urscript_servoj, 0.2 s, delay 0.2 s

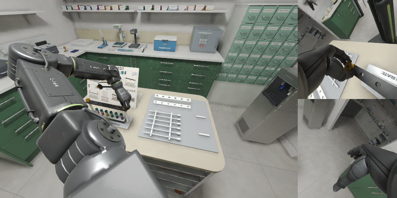R joints 5 123 5 133 83 -64 82, 416 -340 1177, 0 0 -100, 88 -48 0, 81, tips 13 -10 103, 18 89 104, 3 90 105, -11 90 102, -24 88 86. L joints 38 115 -70 98 -33 72 63, 251 509 1017, 0 0 -100, -15 99 0, 19, tips 11 -24 104, 20 -56 106, 5 -56 105, -8 -36 47, -18 -35 43. Torso joints 784. Base. Head 54 41. Camera 103 68 1463, 45 61 -66, 80 -59 0
servoj([0.0788, 2.1543, 0.0886, 2.3279, 1.4484, -1.1236, 1.4303]) # right
rq_move(0) # right
set_thumb([0.013, -0.010, 0.103]) # right
set_index([0.018, 0.089, 0.104]) # right
set_middle([0.003, 0.090, 0.105]) # right
set_ring([-0.011, 0.090, 0.102]) # right
set_little([-0.024, 0.088, 0.086]) # right
servoj([0.6568, 2.0101, -1.2228, 1.7067, -0.5744, 1.2504, 1.1026]) # left
rq_move(194) # left
set_thumb([0.011, -0.024, 0.104]) # left
set_index([0.020, -0.056, 0.106]) # left
set_middle([0.005, -0.056, 0.105]) # left
set_ring([-0.008, -0.036, 0.047]) # left
set_little([-0.018, -0.035, 0.043]) # left
set_torso([0.784])
set_base([0.000, 0.000, 0.0000])
set_head([0.9342, 0.7132])

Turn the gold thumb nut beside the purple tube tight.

servoj([0.0807, 2.1550, 0.0891, 2.3300, 1.4494, -1.1248, 1.4315]) # right
servoj([0.6556, 2.0073, -1.2224, 1.7007, -0.5774, 1.2561, 1.0991]) # left
rq_move(203) # left
set_thumb([0.010, -0.024, 0.104]) # left
set_index([0.020, -0.055, 0.106]) # left
set_middle([0.005, -0.055, 0.105]) # left
set_ring([-0.008, -0.035, 0.047]) # left
set_base([0.000, 0.000, 0.0002])
